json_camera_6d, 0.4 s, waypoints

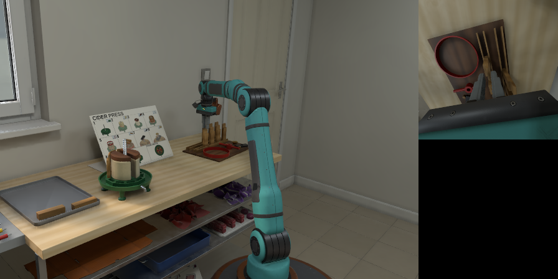R -21 -76 2126, -4 96 29, -81 -20 55, 14. Base. Camera 671, 4 -96 -28
{"arm": {"position": [-0.021, -0.076, 2.126], "rotation": [-0.587, 0.209, -0.782, -0.809, -0.200, 0.553], "gripper": 0.014}, "base": [0.000, 0.000, 0.000]}

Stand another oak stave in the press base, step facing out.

{"arm": {"position": [-0.022, -0.062, 2.129], "rotation": [-0.587, 0.207, -0.783, -0.809, -0.196, 0.555], "gripper": 0.008}, "base": [0.000, 0.000, 0.000]}
